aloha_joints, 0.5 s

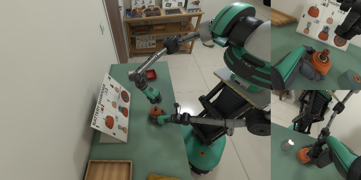R joints 55 39 -62 70 98 -98 -111, 436 -206 168, 0 0 -100, -73 68 0, 37, tips 15 21 124, 24 73 125, 5 73 125, -10 43 56, -22 41 51. L joints 11 -3 -45 61 -1 -7 74, 428 -174 22, 8 -82 -57, -100 -10 0, 79, tips 16 2 124, 25 -91 126, 6 -93 126, -10 -43 56, -22 -41 51. Torso joints 397. Base. Camera 666 231 860, -17 -63 -76, -92 37 -10
[0.198, -0.050, -0.790, 1.057, -0.011, -0.131, 1.299, 0.83, 0.016, 0.002, 0.124, 0.025, -0.091, 0.126, 0.006, -0.093, 0.126, -0.010, -0.043, 0.056, -0.022, -0.041, 0.051, 0.953, 0.680, -1.080, 1.227, 1.706, -1.704, -1.932, 0.38, 0.015, 0.021, 0.124, 0.024, 0.073, 0.125, 0.005, 0.073, 0.125, -0.010, 0.043, 0.056, -0.022, 0.041, 0.051, 0.397, 0.000, 0.000, 0.000]

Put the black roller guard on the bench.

[0.201, -0.051, -0.790, 1.048, -0.009, -0.126, 1.300, 0.67, 0.018, -0.042, 0.120, 0.022, -0.068, 0.124, 0.006, -0.072, 0.123, -0.010, -0.043, 0.056, -0.021, -0.041, 0.052, 0.805, 0.894, -0.971, 1.404, 1.786, -1.327, -1.460, 0.23, 0.017, 0.048, 0.116, 0.022, 0.058, 0.121, 0.005, 0.060, 0.121, -0.011, 0.042, 0.057, -0.021, 0.041, 0.052, 0.398, 0.000, 0.000, 0.000]
